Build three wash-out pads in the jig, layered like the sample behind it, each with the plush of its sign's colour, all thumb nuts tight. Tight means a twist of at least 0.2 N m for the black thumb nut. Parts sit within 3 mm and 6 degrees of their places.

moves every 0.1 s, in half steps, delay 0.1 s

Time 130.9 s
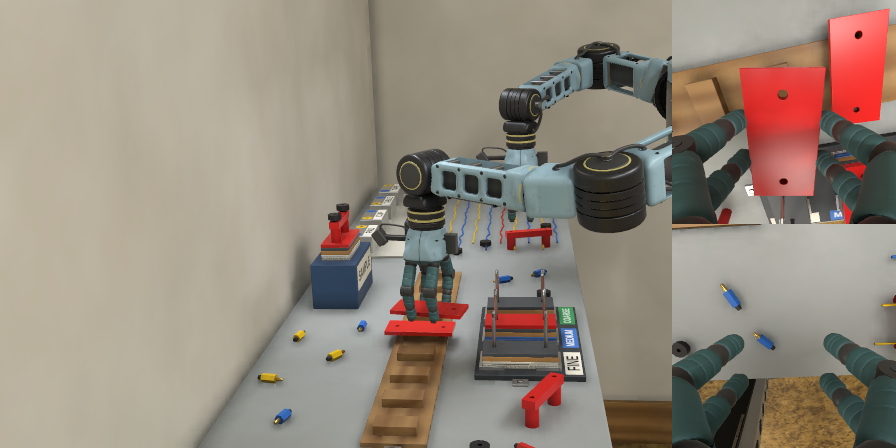C514 R588618725500600500522500598061t519462631i519539631m481538631r481461631e642551778 L530625610499600500537501593050t519532630i519466631m481466631r481533631e588573561

L623466503500480498500
L629482504500480498500
L628492504502480498500
L611498501501482496500
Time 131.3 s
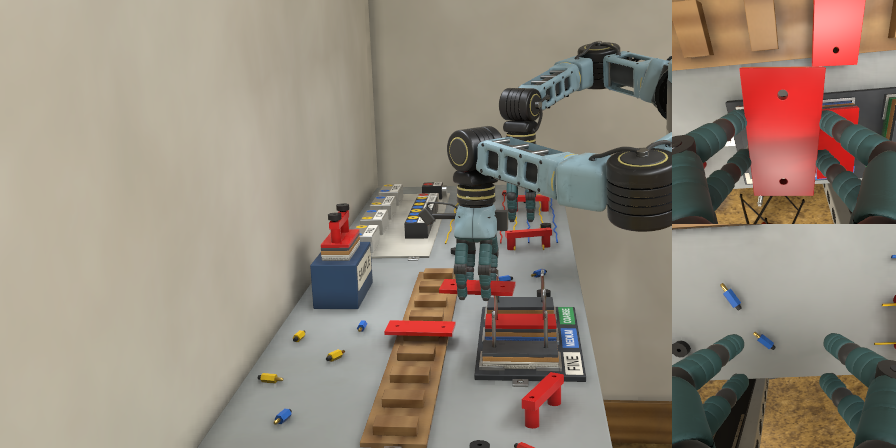C514 R588618725500600500522500598061t519462631i519539631m481538631r481461631e642551778 L551619610498600500526501596050t519532630i519466631m481466631r481533631e596571550

L588500502501486496500
L555500501499490496500
hold
hold
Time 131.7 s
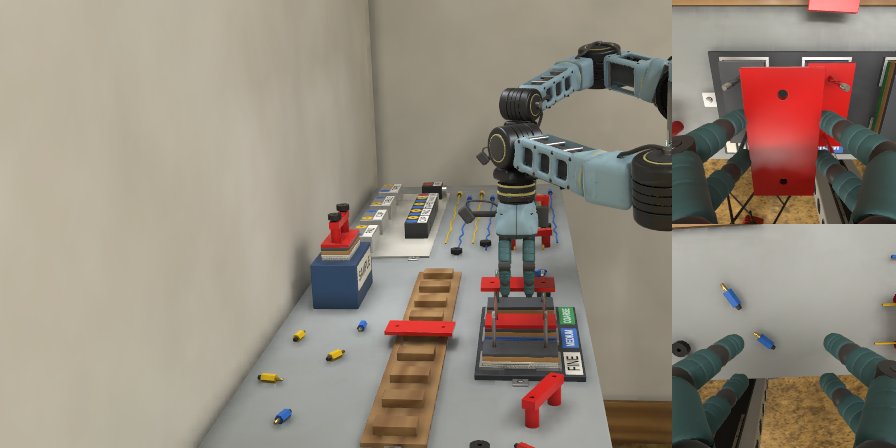C514 R588618725500600500522500598061t519462631i519539631m481538631r481461631e642551778 L565619611499600500519500598050t519532630i519466631m481466631r481533631e602570544

hold
hold
L497500474
L493502448502502500500
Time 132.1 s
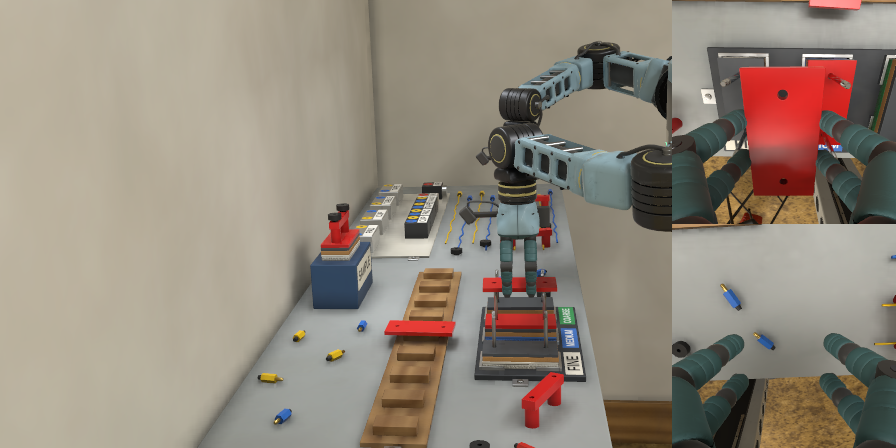C514 R588618725500600500522500598061t519462631i519539631m481538631r481461631e642551778 L565619611500600499518500598050t519532630i519466631m481466631r481533631e602570544

L489506429
L490510431
L492514451
L497516474498500500500
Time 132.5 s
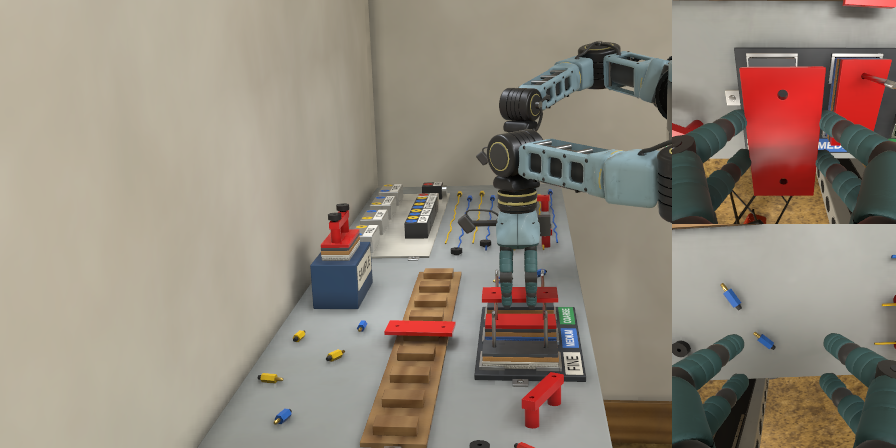C514 R588618725500600500522500598061t519462631i519539631m481538631r481461631e642551778 L563621600500600501519499598050t519532630i519466631m481466631r481533631e609567539

L501518494
L502518500
L502518502
L502518500
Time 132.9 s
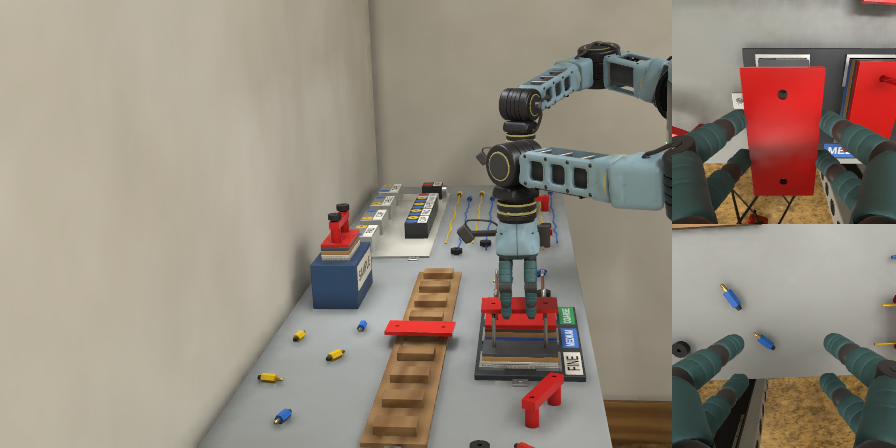C514 R588618725500600500522500598061t519462631i519539631m481538631r481461631e642551778 L562624598500600500519500598050t519532630i519466631m481466631r481533631e610567538

hold
hold
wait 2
L502504502500500502500
L502508502
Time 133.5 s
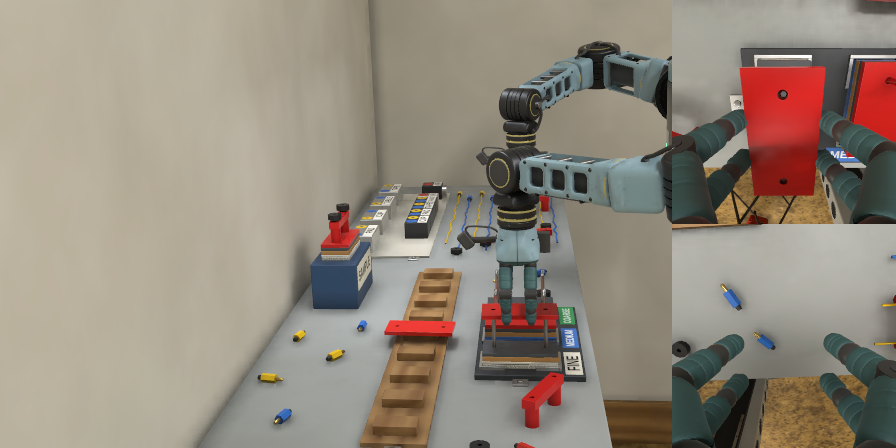C514 R588618725500600500522500598061t519462631i519539631m481538631r481461631e642551778 L562626598500600500519500598050t519532630i519466631m481466631r481533631e610568538

L502512502
L502512500
hold
hold
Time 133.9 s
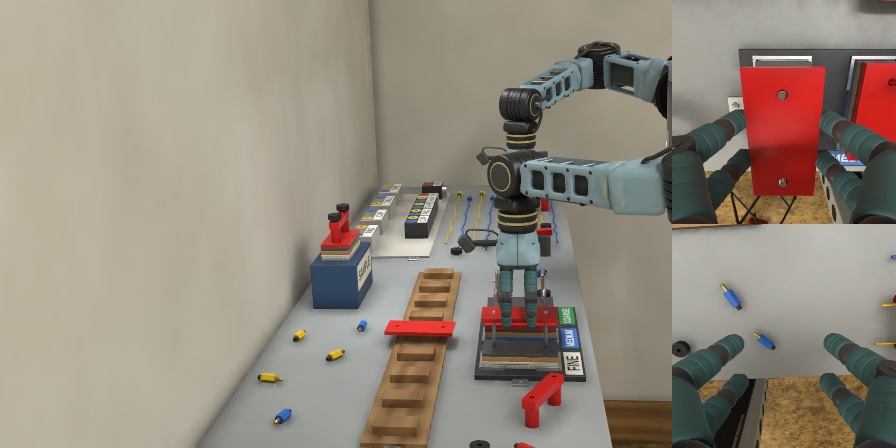C514 R588618725500600500522500598061t519462631i519539631m481538631r481461631e642551778 L562628598500600500519500598050t519532630i519466631m481466631r481533631e610568538

hold
L504498499
L504494499
L504498499
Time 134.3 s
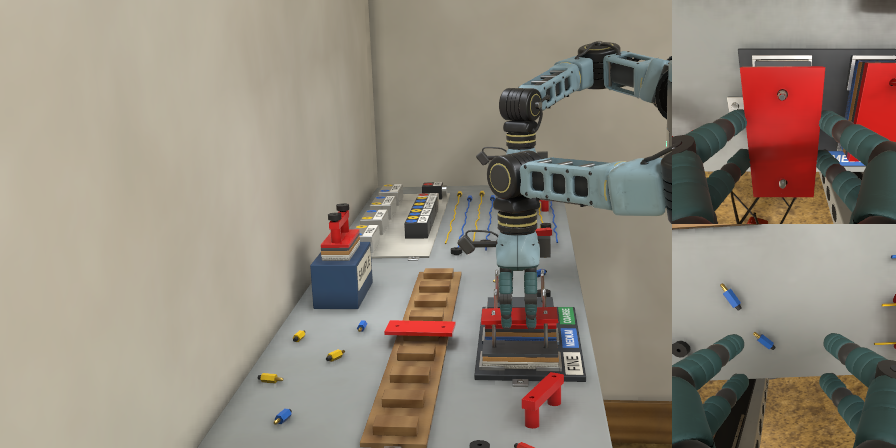C514 R588618725500600500522500598061t519462631i519539631m481538631r481461631e642551778 L562628598500600500519500598050t519532630i519466631m481466631r481533631e610568538

L502504500
hold
hold
hold
